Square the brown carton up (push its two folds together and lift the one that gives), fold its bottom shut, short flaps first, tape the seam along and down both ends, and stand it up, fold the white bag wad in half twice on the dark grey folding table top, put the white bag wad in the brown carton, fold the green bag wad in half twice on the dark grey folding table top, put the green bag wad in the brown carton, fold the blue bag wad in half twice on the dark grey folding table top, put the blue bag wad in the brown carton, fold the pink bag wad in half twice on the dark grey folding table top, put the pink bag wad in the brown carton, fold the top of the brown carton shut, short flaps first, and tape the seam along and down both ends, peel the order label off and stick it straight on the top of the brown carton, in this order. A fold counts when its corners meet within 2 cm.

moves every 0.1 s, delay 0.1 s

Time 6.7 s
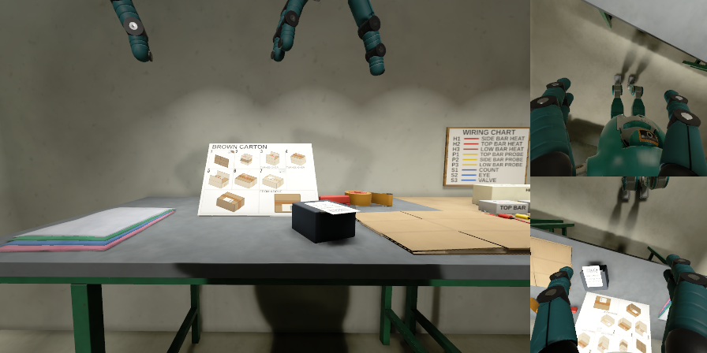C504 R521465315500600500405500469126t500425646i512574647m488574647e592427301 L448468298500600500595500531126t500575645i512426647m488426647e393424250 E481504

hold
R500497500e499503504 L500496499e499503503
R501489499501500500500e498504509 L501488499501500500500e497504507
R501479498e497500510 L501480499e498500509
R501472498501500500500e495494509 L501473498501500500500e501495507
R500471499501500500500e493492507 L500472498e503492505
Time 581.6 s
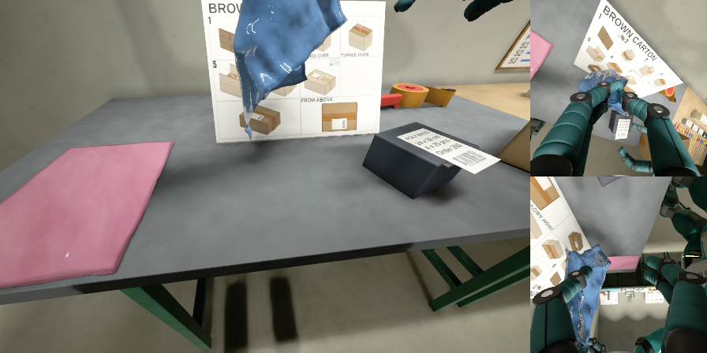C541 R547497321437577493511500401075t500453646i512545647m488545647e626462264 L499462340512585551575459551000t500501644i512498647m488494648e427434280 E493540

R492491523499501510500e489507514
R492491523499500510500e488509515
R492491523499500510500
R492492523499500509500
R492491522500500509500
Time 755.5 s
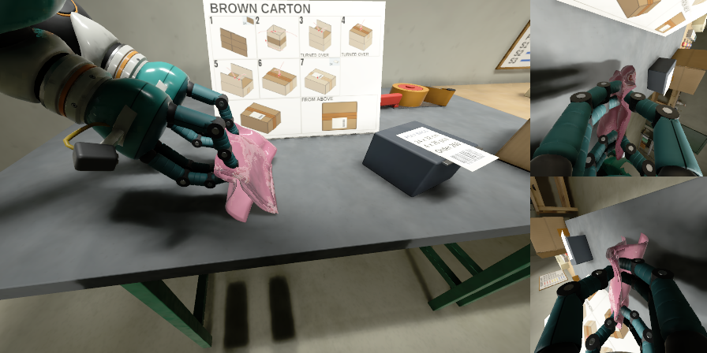C541 R485542302577564507436577494000t500489643i512506645m488507646e503469277 L484541328576564507564423506000t500512644i512498647m488497646e393482269 E493540

R499501499
hold
Re498498498
R501500500 L502500501 B500501500
R504500501 L504500501 B500503500
R506500501 L506500501 B500506500
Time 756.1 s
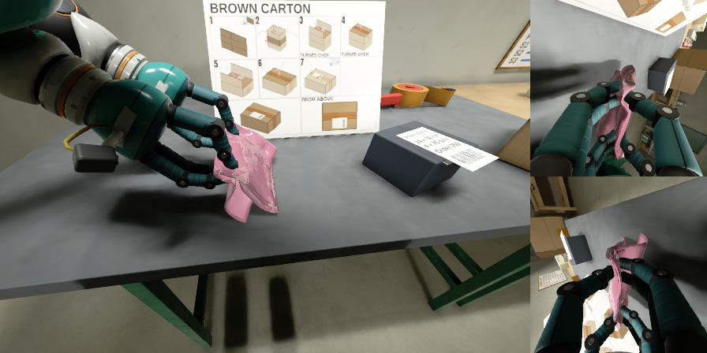C541 R485542302576564508436577494000t500489643i512506645m488507646e503469276 L484541327576564507564423506000t500512644i512498647m488497646e393482269 E493540

R507500500 L507500501 B500508500
R509500501 L508500502 B500510500
R511500501 L511500502 B500511500
R512500501 L513500502 B500513500
R514500501 L514500502 B500514500
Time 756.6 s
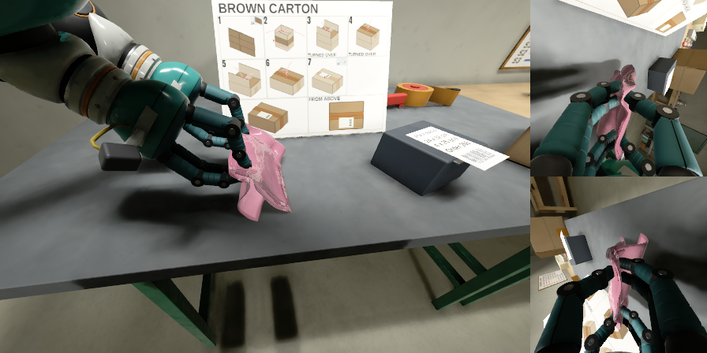C541 R490542303576564508436577494000t500489643i512506645m488507646e506465280 L488541328576564507564423506000t500512644i512498647m488497646e396482271 E493540

R514500502 L514499503 B500515500
R515500502e510489508 L515499503 B500515500
R516500501e510489507 L516500503 B500516500
R516499501 L516500502 B500516500
R515499501 L515499502 B500516500
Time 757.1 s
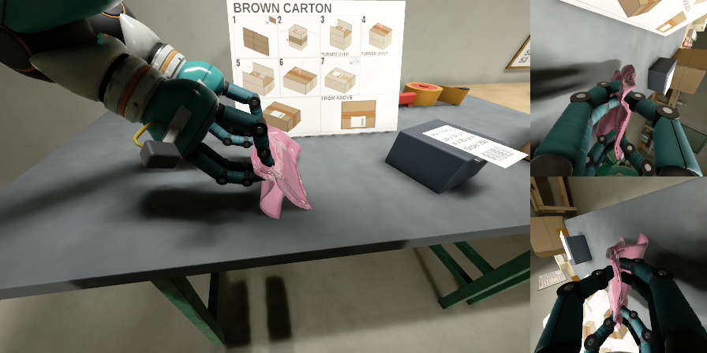C541 R499542304576564508436577494000t500489643i512506645m488507646e513460285 L498541329576564507564423506000t500512644i512498647m488497646e402483274 E493540

R514501501 L514501502 B500515500
R514500501 L514500503 B500514500
R513499501 L513499503 B500513500
R512500501 L511500502 B500511500
R510501501 L509500502e508496505 B500510500
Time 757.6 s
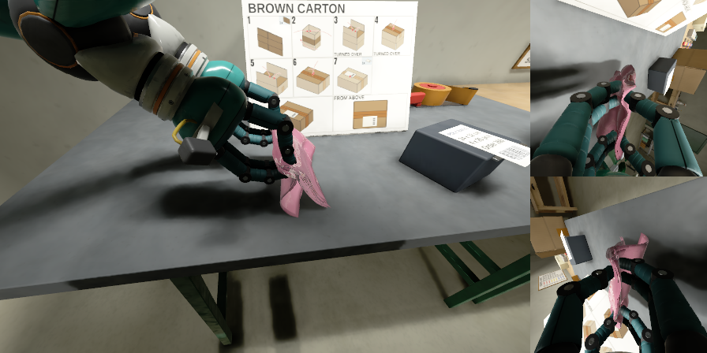C541 R506542305576564508436577494000t500489643i512506645m488507646e519457288 L505541330576564507564423506000t500512644i512498647m488497646e408483277 E493540

R508500500 L508500502e507496504 B500508500
R506500500 L506499502 B500506500
R504500500 L504500501 B500504500
hold
hold
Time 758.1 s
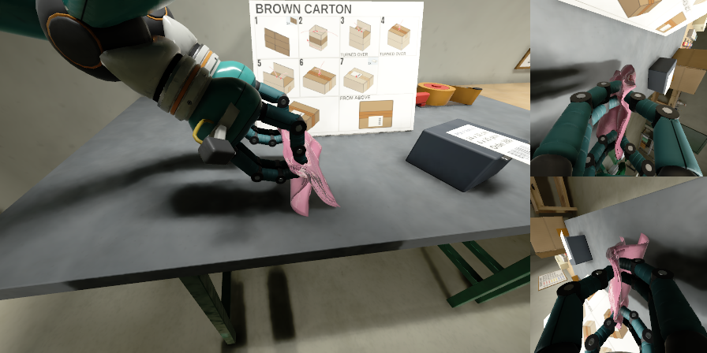C541 R510542305576564508436577494000t500489643i512506645m488507646e521456290 L508541330576564507564423506000t500512644i512498647m488497646e410482278 E493540

R494503499500500499500 L494503499500500499500
R487505498 L487505498
R483506497500500498500 L483507498500500498500
R483506498500500498500 L484506499
R484507498 L484507499500500498500
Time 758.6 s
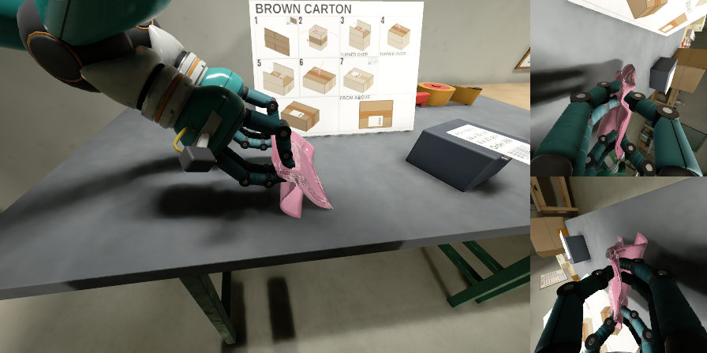C541 R504544305578562507438578494000t500489643i512506645m488507646e517460288 L503543329578563507562422506000t500512644i512498647m488497646e407484276 E493540

R485507498500500499500 L485506499500500498500
R485507498500500498500 L485507498
R485507498 L486507498500500499500
R486506498 L487506499500500499500
R488506499 L488506499
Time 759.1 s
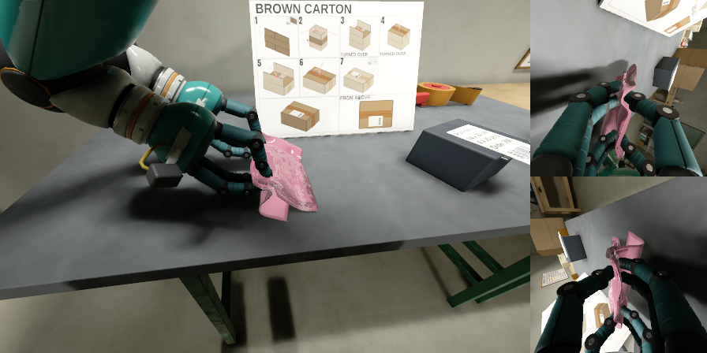C541 R496548304579561507440579494000t500489643i512506645m488507646e510468283 L495547329579561507561421506000t500512644i512498647m488497646e402489272 E493540

R490505499 L490504499
R491504499 L491504499
R491504499500500501500 L492504499500500501500
R492504499 L493503499
R495502499 L496502500
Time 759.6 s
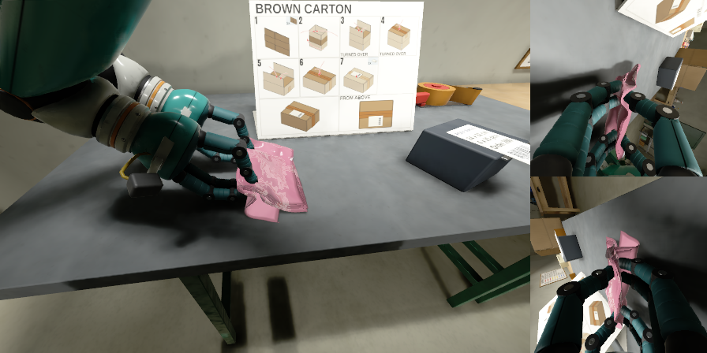C541 R491550303579561507439579494000t500489643i512506645m488507646e506474278 L490549328579561507561421506000t500512644i512498647m488498646e399490270 E493540

L498501500
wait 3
Rt500513494i500492496m500490495
Rt500499500i500505500m500504499
Rt500490503i500514502m500513501
Rt500488503i500515502m500514501
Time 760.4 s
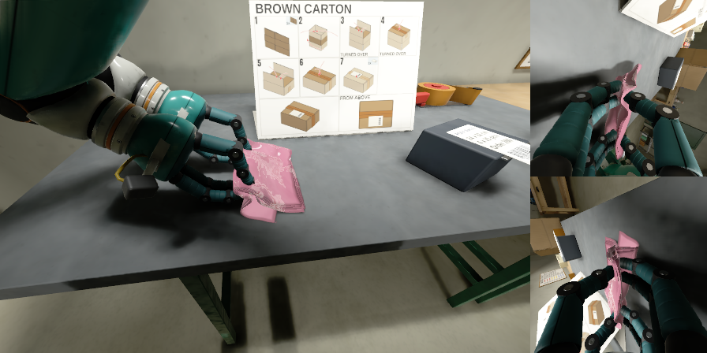C541 R490551303579562507439579494003t500488643i512509645m488509645e505475277 L489549328579561507561421505000t500512644i512498647m488498646e398490269 E493540

Rt500489502m500512501
Rt500496500i500505500m500505500
Rm500501500
Rt500501500
hold
R500499500
hold
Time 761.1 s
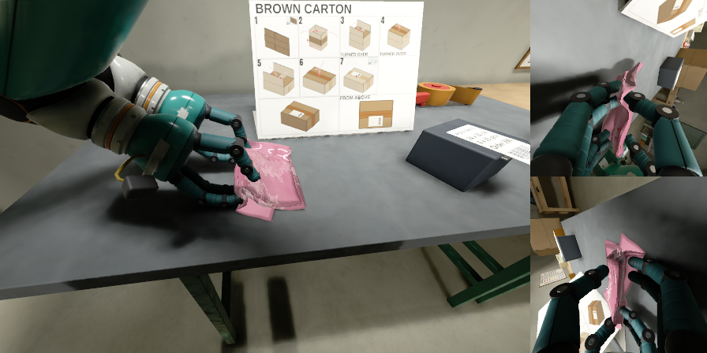C541 R490551303579562507439579494026t500478645i512521646m488521646e505475277 L489549328579561507561421506000t500511644i512498647m488499645e398490269 E493540

hold
hold
R500500499500500501500t500495500i500504500m500505500
R496497494500500506500i500505500e504483507
R492494488499500511500e509471512
R491491485498500514500e514468515
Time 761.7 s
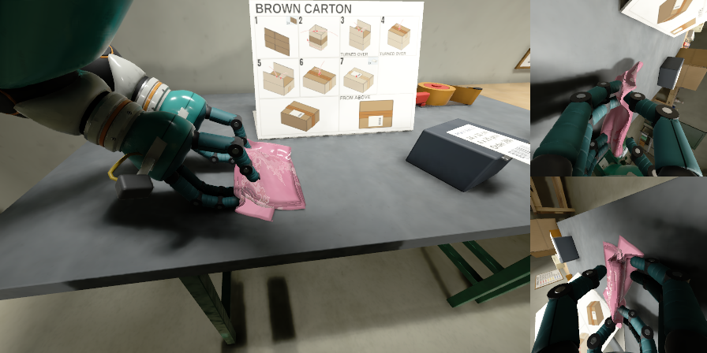C541 R489550302576564507436577494032t500475645i512524646m488524646e506472279 L489550328579561507561421506000t500511644i512498647m488499645e398490269 E493540

R492491484498502514500t500496500i500504500m500504500e517470515
R494487484501510514500t500490500i500510500m500510500e518472514
R497485482503520513500i500509500
R499482483504524513500
R502485483504524513500t500497500i500503500
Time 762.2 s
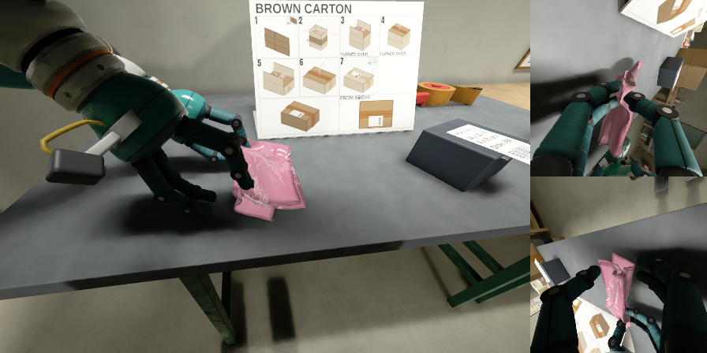C541 R485544292556583497418556510052t500465645i512534646m488534646e515456286 L489549328579561507561421505000t500511644i512498647m488499645e398490269 E493540

R505487485504525513500t500492500i500508500m500509500
R508490487504525513500i500508500e534477512
R509494490504524513500t500494500e535479510
R509497493504524513500e536482509
R511499494504524513500m500501500e537485507
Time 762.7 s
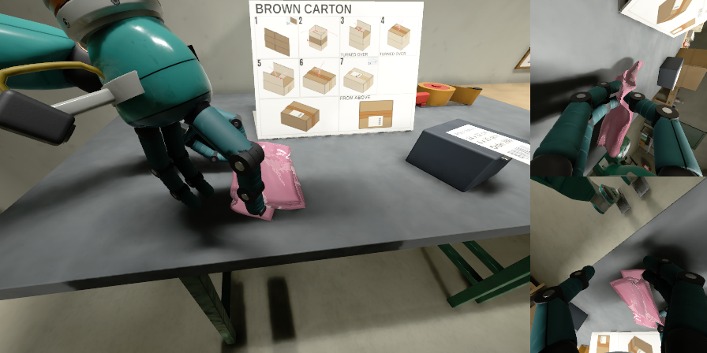C541 R488539285530594486421533552068t500457645i512542646m488543646e533444293 L489549328579561507561421505000t500511644i512498647m488499645e398490269 E493540

R512499495504524513500e537485505
R512499495504525513500e536484502
R513501493503525513500e534486500
R512501494504524513500
R512502495504523512500
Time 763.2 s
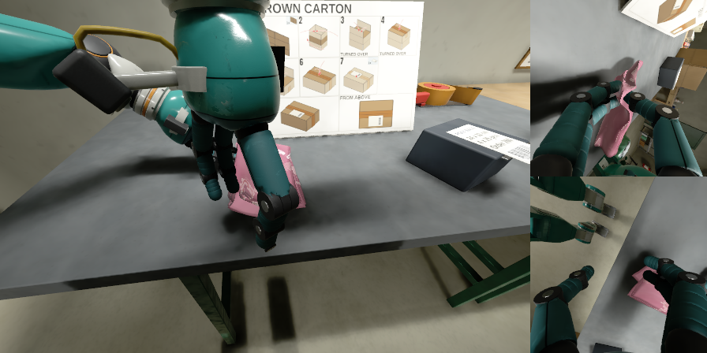C541 R494538282499599487448510585069t500456645i512543646m488543646e552435294 L489549328579561507561421505000t500511644i512498647m488499645e398491269 E493540

R511505496504523512500
R509506497504521511500
R508510498502516508500
R507515500501511506500
R506518503502510505500
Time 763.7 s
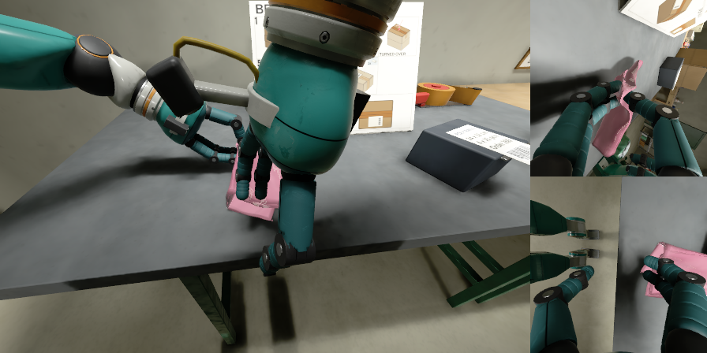C541 R498542280477597498480498598069t500456645i512543646m488543646e562430292 L489550328579561507561421505000t500511644i512498647m488499645e398491269 E493540

R505517504502509505500
R502511502501506503500
hold
hold
hold
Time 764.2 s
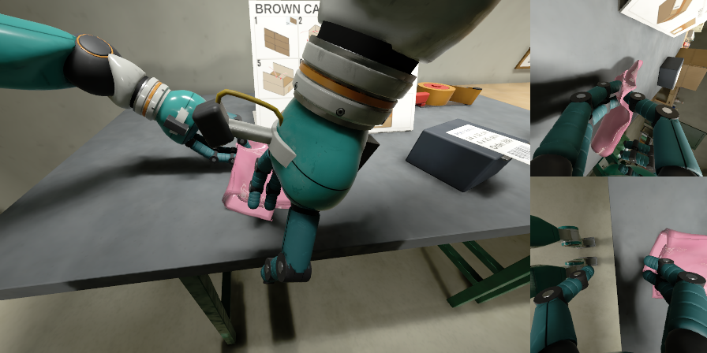C541 R500548281472596502491495599069t500456645i512543646m488543646e567438295 L489549328579561507561421505000t500511644i512498647m488499645e398490269 E493540

R499513504e494509503
R497524506
R497523504
R498514502
R500506501
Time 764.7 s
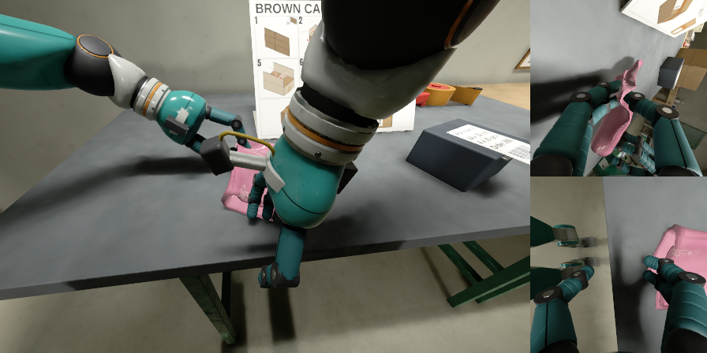C541 R499556283472596502491495599069t500456645i512543646m488543646e565445297 L489550328579561507561421506000t500511644i512498647m488499645e398490269 E493540

hold
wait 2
Rm500500501
R501501500
R504501500
R508502501
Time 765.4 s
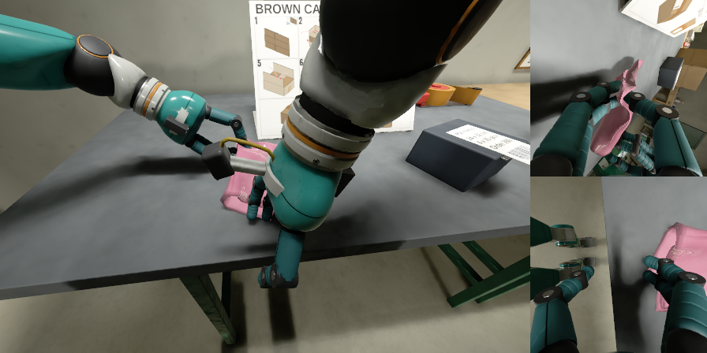C541 R499557283472596503491494599069t500456645i512543646m488543646e565446297 L489550328579561507561421506000t500511644i512498647m488499645e398491269 E493540

R511502502
R512502502
R512502502
R512502502
R512502502
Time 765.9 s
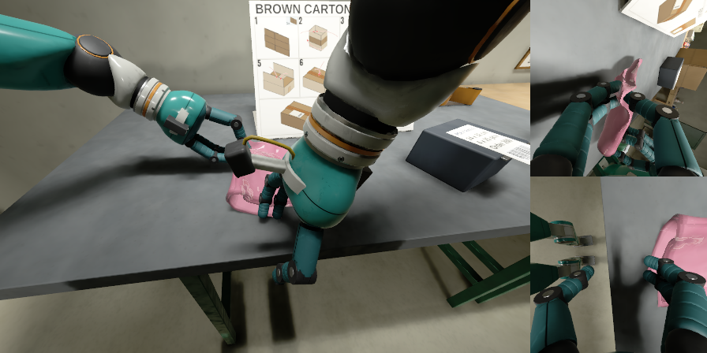C541 R503557284472596503491494599070t500456645i512543646m488543647e570446297 L489550328579561507561421506000t500511644i512498647m488499645e398491269 E493540

R511502502e506496498
R511502502
R512502502
R512502502
R511502502m500499500
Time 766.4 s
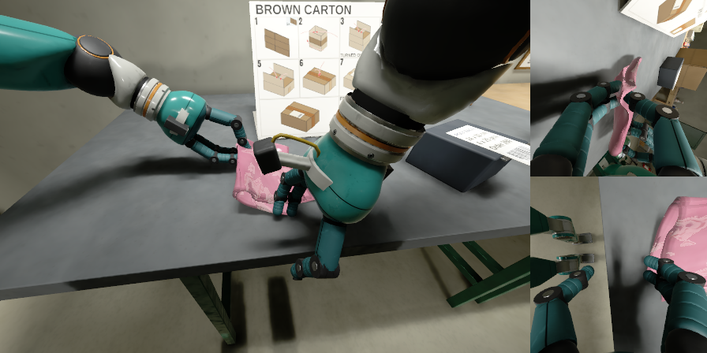C541 R509557285472596503491494599070t500456645i512543646m488544647e574445296 L489550328579561507561421505000t500511644i512498647m488499645e398491269 E493540

R507502501
hold
hold
hold
Rm500498500
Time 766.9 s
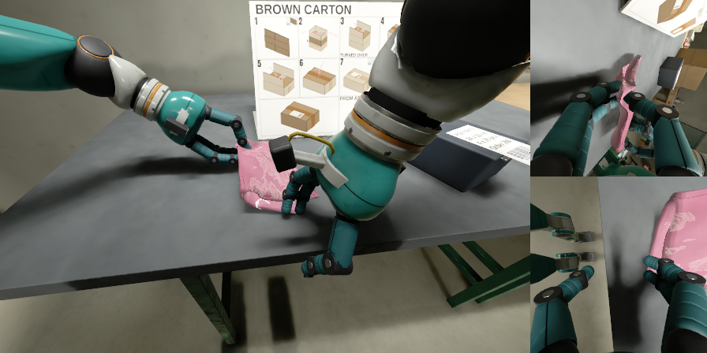C541 R511557286472596503491494599070t500456645i512543646m488544646e577444295 L489550328579561507561421506000t500511644i512498647m488499645e398491269 E493540

hold
Rm500498501
R501501500
hold
Rm500498500
hold
Rm500498500
L500501500500503500500
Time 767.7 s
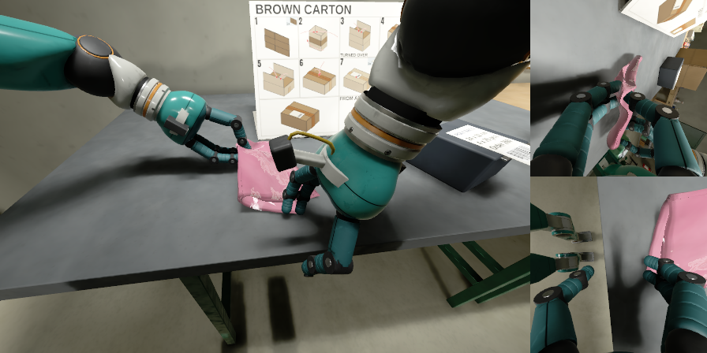C541 R512557286472596503491494599070t500456645i512543646m488543647e577444295 L489550328579561507561421506000t500511644i512498647m488499645e398491269 E493540

L500501500500506500500
L500501500500508500500
L501501500500508500500
L501501500499508500500
L500500500499508500500
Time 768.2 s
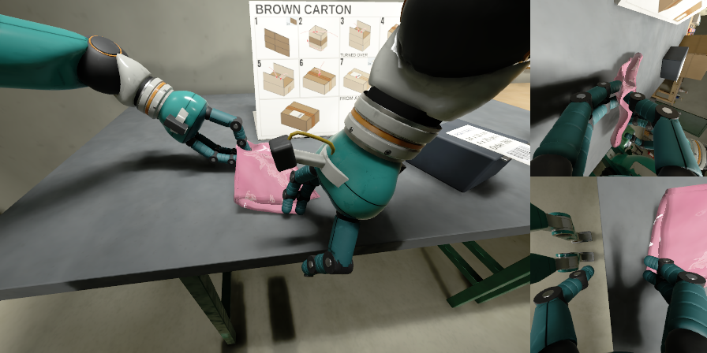C541 R512557286472596503491494599069t500456645i512543646m488543647e577444295 L489550328579561498561421498000t500511644i512498647m488499645e402492271 E493540

L500501500500508500500
L500501500500508500500
L500501500500508501500
Rm500498501 L501501500500507501500
L501501500500507500500
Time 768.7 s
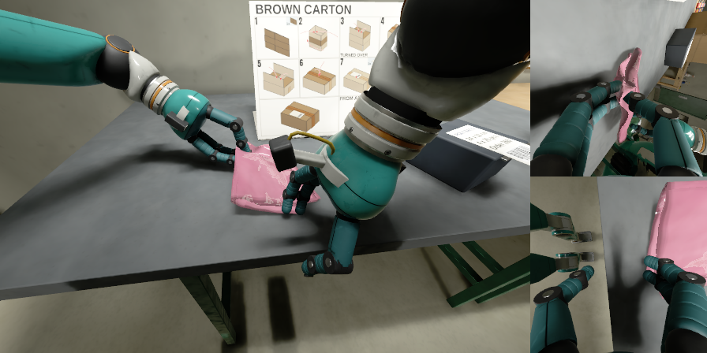C541 R512557286472596503491494599069t500456645i512543646m488543647e577444295 L489551328577562486561421489000t500511644i512498647m488499645e408493273 E493540

L500501500500507500500
L500500500500505500500
R500502499499500500500m500498500 L500500500
hold
hold
hold
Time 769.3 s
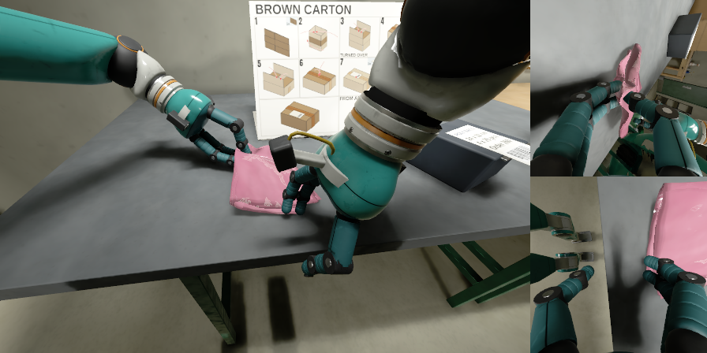C541 R512557286472596503491494599069t500456645i512543646m488543647e577444295 L489551327576562480560421484000t500511644i512498647m488499645e412494275 E493540

L500499500500500501500t500478488i500520488m500516491
L500499500501500503500t500485492i500512492m500508494
L500498501501500504500t500499499i500495498m500493500
L500498500501500503500t500509501i500484499m500483501
L500499500501500503500t500512502i500483500m500482502
L500499500501500503500t500511502i500485501m500485501e499492503
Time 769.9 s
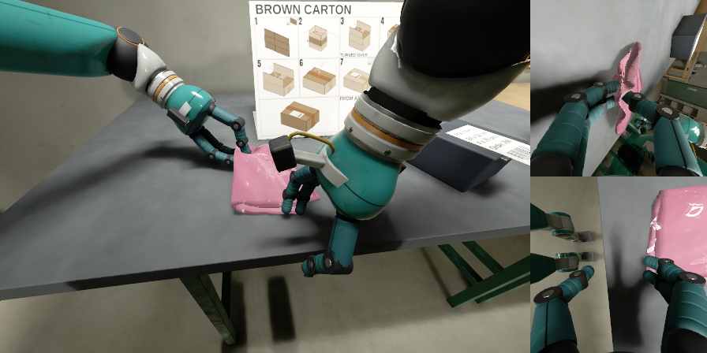C541 R512557286472596503491494599069t500456645i512543646m488543647e577444295 L489550328573565481563424483002t500512643i512492646m488492645e412492276 E493540

L501498500501500503500t500505501i500493501m500494501e499491504
L499498501500500504500t500504500i500495500m500496500
L491497502t500503500m500497500
L483495504m500497500
L480494504
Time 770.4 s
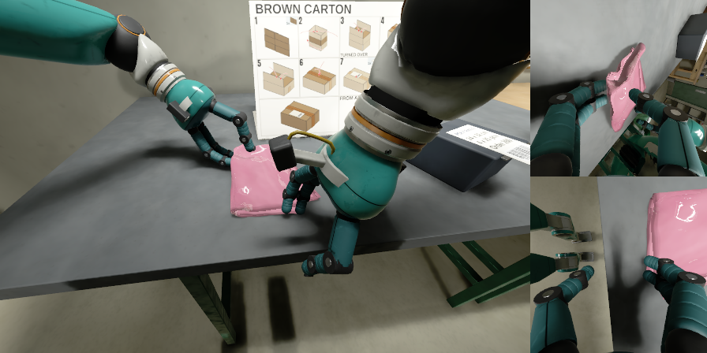C541 R512557286472596503491494599069t500456645i512543646m488543647e577444295 L488549328569570482567428483029t500524645i512477646m488478647e411488277 E493540

L482490504501502500500t500504500i500496500m500495500
L487480504507509503500t500507500i500493500m500493500
L493472504512517507500t500504500i500496500m500496500
L501473503514521509500t500506500i500493500m500494500
L508480503514521509500
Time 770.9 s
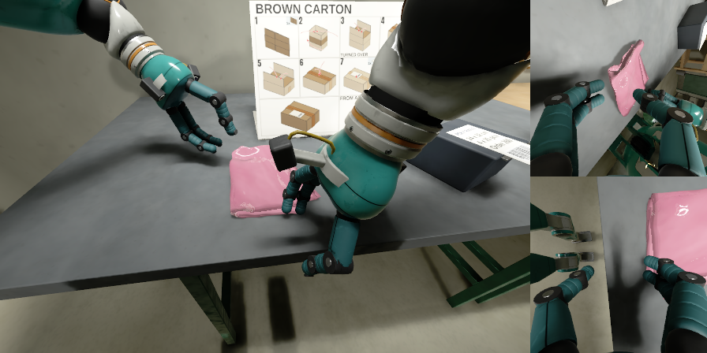C541 R512557286472596503491494599069t500456645i512543646m488543647e577444295 L480541330564575480567434467041t500530645i512472646m488471647e408481278 E493540

L516489503514521508500t500504500
L522496503514520508500
L525500503514520508500e526487511
L527502503514520508500
L527503503513519509500
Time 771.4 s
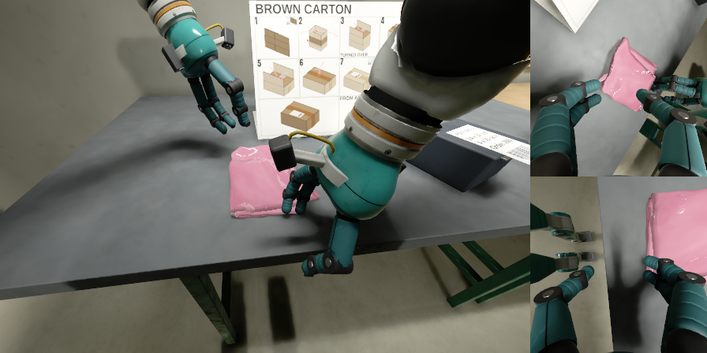C541 R512557286472596503491494599069t500456645i512543646m488543647e577444295 L488536331543588482555458428049t500534645i512467646m488467647e419473283 E493540

L527504503513519509500
L526502504514520508500
L526503503514520508500
L527503503514519508500
L525503502513518507500
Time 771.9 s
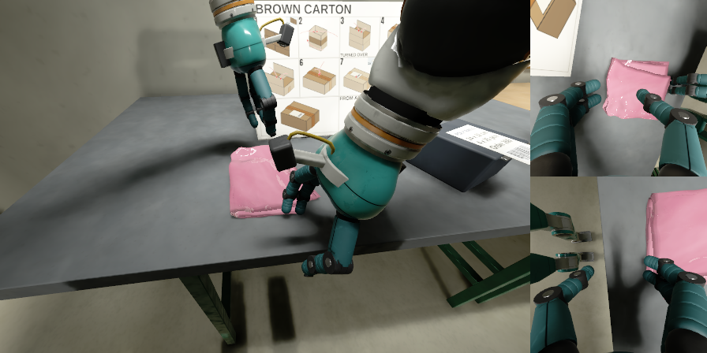C541 R512557286472596503491494599069t500456645i512543646m488543647e577444295 L502538333524597493527487405050t500534645i512467646m488467647e435469286 E493540

L515502502508511504500
L505501501
hold
L500500500500500500500
L500501500t500496500i500504500m500504500
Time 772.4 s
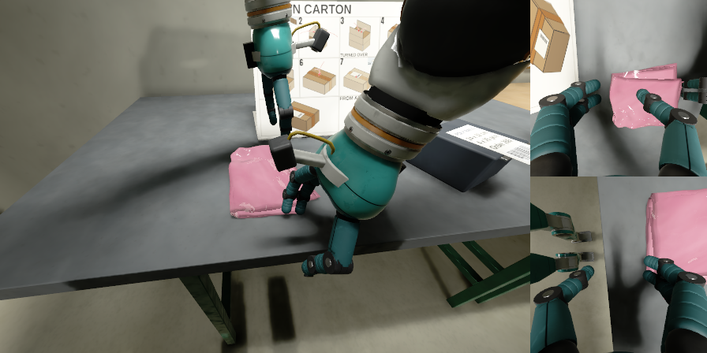C541 R512557286472596503491494599069t500456645i512543646m488543647e577444295 L509539334517598502511500401050t500534645i512467646m488467647e441468287 E493540

L498504501500500502500t500490500i500510500m500505500
L497507502500500503500t500495500m500505500
L497509502499500503500t500495500i500505500m500505500
L497510502499500503500t500497500i500503500m500505500
L497510502500500504500m500502500
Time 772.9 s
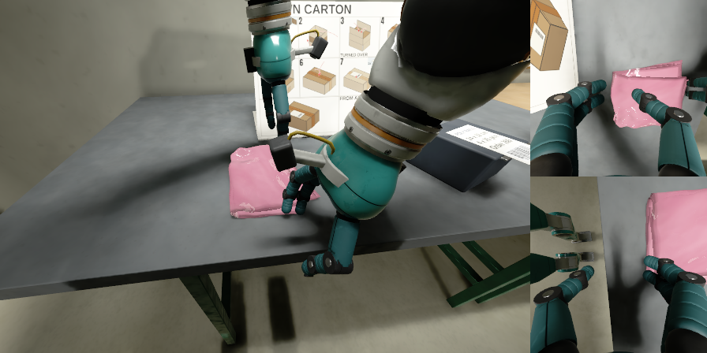C541 R512557286472596503491494599069t500456645i512543646m488543647e577444295 L508541334514599502511500401036t500527645i512475646m488472647e443469287 E493540

L497509503500500504500t500489497i500508498m500507498
L497509502499500503500t500497499i500502499m500503499
L496509502500500503500t500501500i500499500m500501500e508501500
L498506502500500502500t500505502e505499500
Li500498501
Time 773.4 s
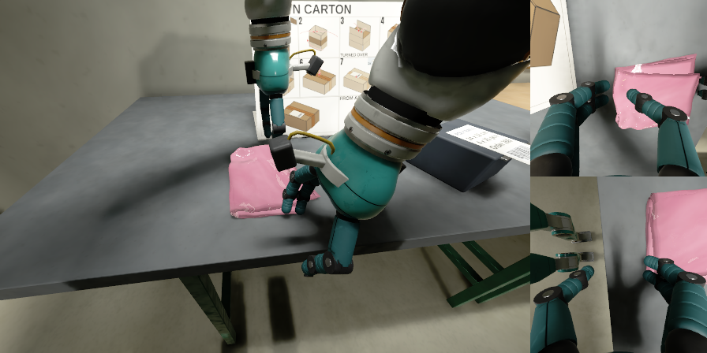C541 R512557286472596503491494599069t500456645i512543646m488543647e577444295 L506547336507600501511500401025t500521644i512479645m488478646e448471286 E493540

Li500499501
hold
hold
hold
L501505500
L501509500
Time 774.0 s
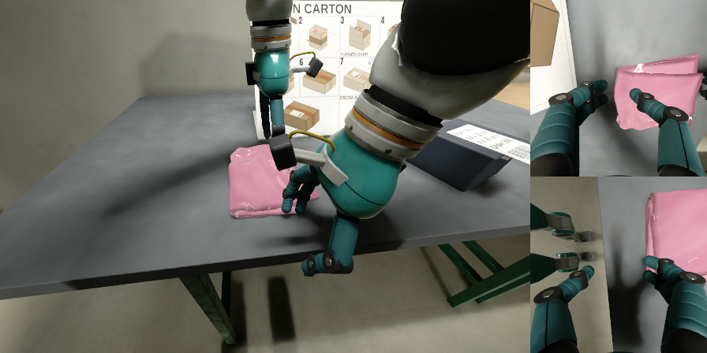C541 R512557286472596503491494599069t500456645i512543646m488543647e577444295 L506547336507600501511500401030t500524646i512477647m488477646e448470286 E493540

L501511499
L501511499
L501511499
L501509500
L501506501
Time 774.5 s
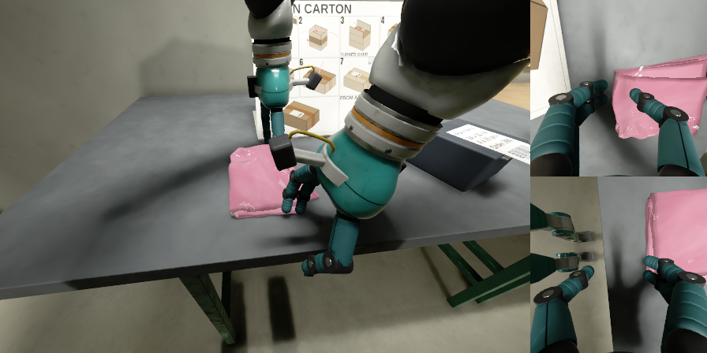C541 R512557286472596503491494599069t500456645i512543646m488543647e577444295 L506552336507600501511500401030t500524646i512477647m488477646e450474286 E493540

hold
hold
Lt500495500i500504500m500503500
Lt500494500i500505500m500504500
Lt500494500i500505500m500504500
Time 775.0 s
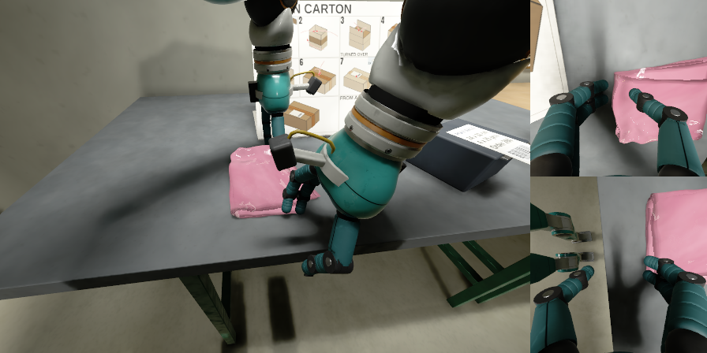C541 R512557286472596503491494599069t500456645i512543646m488543647e577444295 L507554336507600501511500401028t500523646i512478647m488478646e450475286 E493540

Lt500494500i500505500m500504500
Lt500494500i500505500m500504500
Lt500494500i500505500m500504500
Lt500494500i500505500m500504501
Lt500494500i500505500m500504501
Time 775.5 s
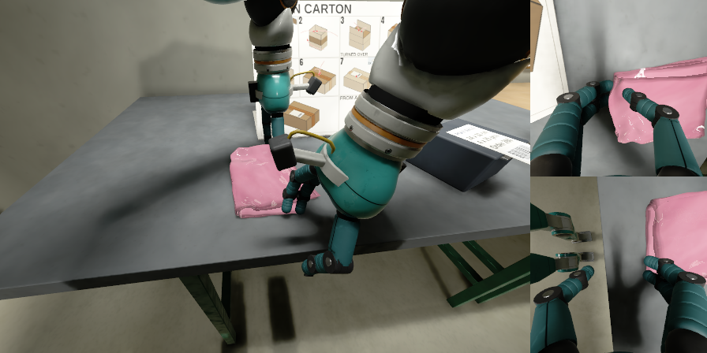C541 R512557286472596503491494599069t500456645i512543646m488543647e577444295 L507554336507600501511500401011t500513646i512486647m488484646e450475286 E493540

Lt500494500i500505500m500505500
Lt500494500i500506500m500506500
Lt500494500i500506500m500506500
Lt500493499i500506499m500506499
Lt500497499i500508499m500507499
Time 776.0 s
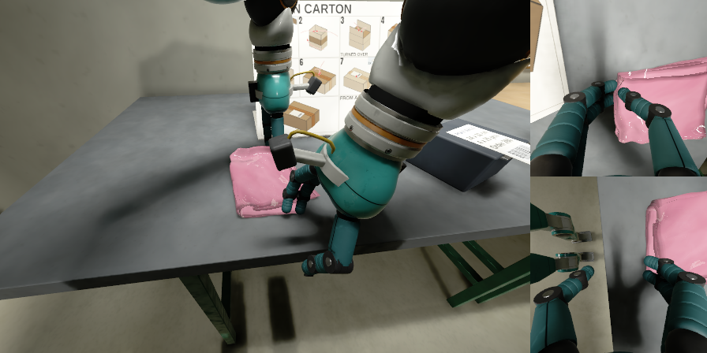C541 R512557286472596503491494599069t500456645i512543646m488543647e577444295 L507553336507600501511500401000t500507647i512491648m488490648e450475286 E493540

Li500509499m500508499
Lt500497498i500504498
Lt500494498i500505498
Lt500484493i500512495m500511495
Lt500475486i500520490m500518490
Lt500468480i500525486m500524486
Lm500523487
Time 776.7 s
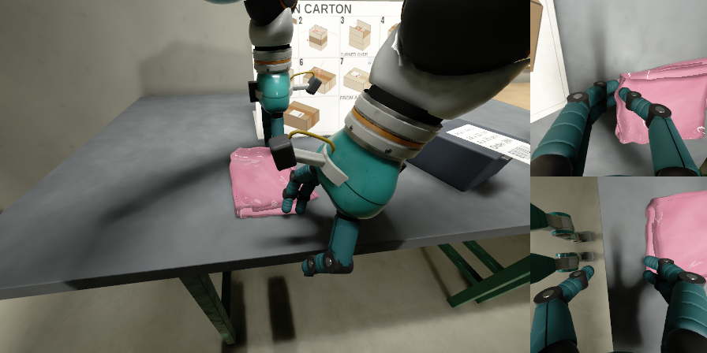C541 R512557286472596503491494599069t500456645i512543646m488543647e577444295 L507553336507600501511500401000t500508648i512493648m488493648e450475286 E493540

Lt500469481
hold
hold
hold
hold
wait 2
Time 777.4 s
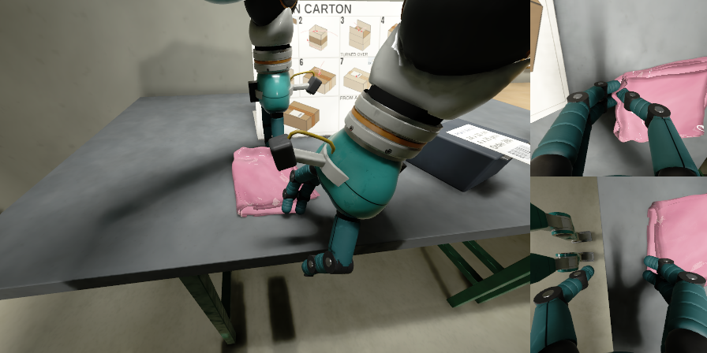C541 R512557286472596503491494599069t500456645i512543646m488543647e577444295 L507553336507600501511500401000t500505646i512494647m488494647e450475286 E493540

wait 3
L499500499500502500500
L498500497500505500500
L498500497500505500500
L498500498500505500500
Rm500499500 L499500497500506500500
L499500497500506500500
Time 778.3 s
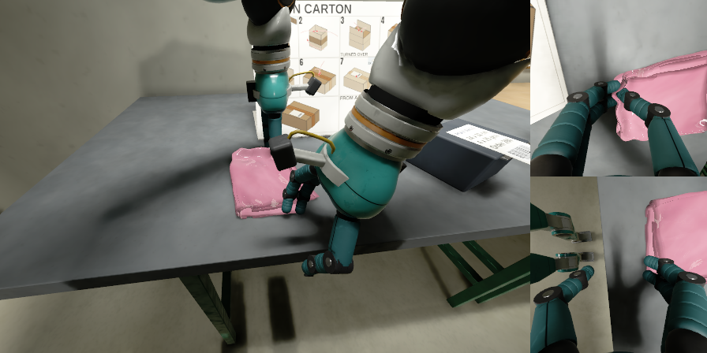C541 R512557286472596503491494599069t500456645i512543646m488543647e577444295 L506553335507600500504500400000t500505646i512494647m488494647e449475286 E493540

L498499497500505500500
L498499497500505500500
L498500498500505500500
L498500497500505500500
L499500497499506500500
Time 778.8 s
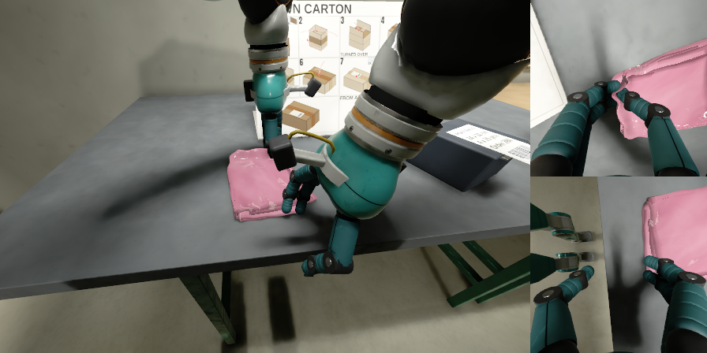C541 R512557286472596503491494599069t500456645i512543646m488543646e577444295 L505553333507600500495501400000t500505646i512494647m488494647e446474286 E493540

L499500498499505500500
L499500498500503500500
hold
hold
hold
